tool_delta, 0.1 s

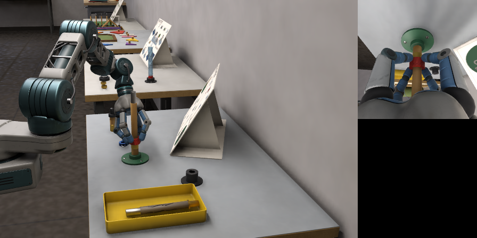R -152 563 1319, 22 85 -49, 90 -37 -24, 36, tips 0 -28 155, 27 0 155, 0 27 156, -28 0 157. Base. Camera 642, 0 35 94, 100 -1 0

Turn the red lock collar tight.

R499500500507491522485t500516493i472501486m499469482r534501480 B500500500
